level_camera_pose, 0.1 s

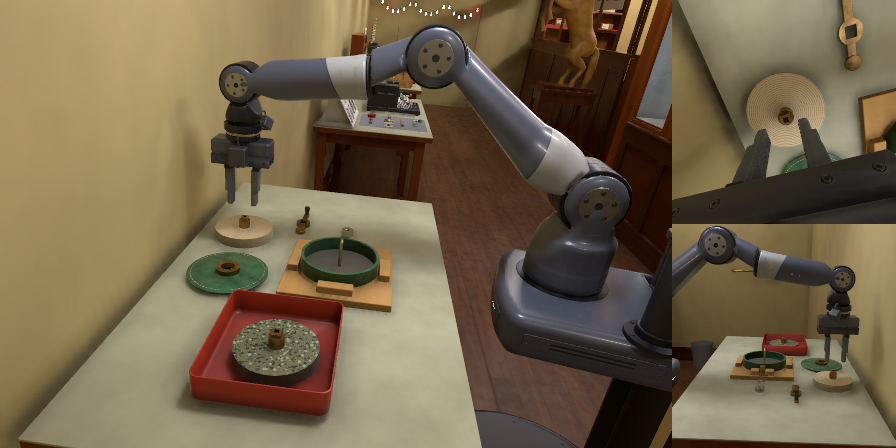R -158 357 880, 0 100 0, 100 0 -9, 36. Base. Camera 440, 3 41 91, 100 -8 0
R461589470500600500600500491036 B500500500

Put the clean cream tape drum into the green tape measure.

R461592470499600500600501492036
